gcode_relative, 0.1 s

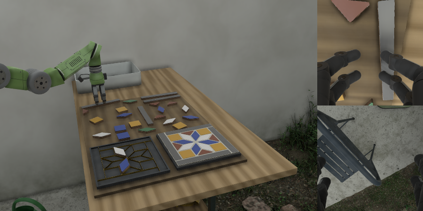R 445 -267 137, 0 0 -100, 0 100 0, 126, tips 18 -74 147, 18 74 147, -18 74 147, -18 -74 147. L 270 670 58, 0 -1 -100, -62 78 -1, 28, tips 18 22 147, 18 -22 147, -18 -22 147, -18 22 147. Base. Camera 1052 -509 630, -33 85 -41, 94 35 -5

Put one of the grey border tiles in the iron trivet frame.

T2 G91 G1 X-5.8 Y6.2 Z-2.6 A-0.1 B-0.2 C1.8 S28.3
